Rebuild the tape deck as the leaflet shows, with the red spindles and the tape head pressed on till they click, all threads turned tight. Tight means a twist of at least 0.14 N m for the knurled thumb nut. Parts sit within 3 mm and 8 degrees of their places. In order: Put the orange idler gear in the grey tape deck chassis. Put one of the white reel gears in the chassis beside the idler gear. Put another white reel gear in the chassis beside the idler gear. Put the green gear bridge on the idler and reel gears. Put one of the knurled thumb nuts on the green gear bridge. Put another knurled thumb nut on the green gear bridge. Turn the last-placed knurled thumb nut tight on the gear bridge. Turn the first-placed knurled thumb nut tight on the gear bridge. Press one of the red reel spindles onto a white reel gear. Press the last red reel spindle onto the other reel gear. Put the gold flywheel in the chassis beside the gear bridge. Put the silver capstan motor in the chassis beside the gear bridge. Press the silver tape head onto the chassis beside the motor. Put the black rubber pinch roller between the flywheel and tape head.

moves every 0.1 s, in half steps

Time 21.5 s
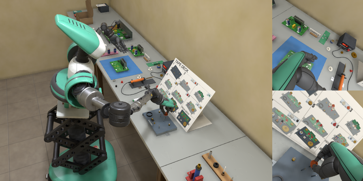C537 R554755540506600503592493540000t516536624i516558625m507545563r490543556l478542551e488686457 L482722681545561434459449424096t515512623i521394624m504394625r487393622l472396602e392740673

R502508498
R500508498
R500508500
R500506500
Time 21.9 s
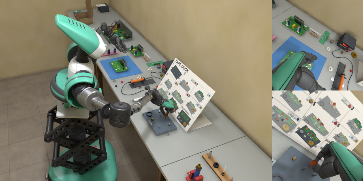C537 R554757540506600503592493540000t516536624i516558625m507545563r490543556l478542551e488687457 L482722681545561434459449424096t515512623i521394624m504394625r487393622l472396602e392740673

hold
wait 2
R498502500
R498506500
R498506500
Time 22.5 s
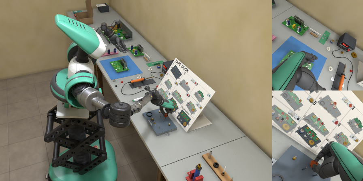C537 R554758540506600503592493540000t516536624i516558625m507545563r490543556l478542551e488687457 L482722681545561434459449424096t515512623i521394624m504394625r487393622l472396602e392740673

R500506500
R500504500
R500504500
R500502500
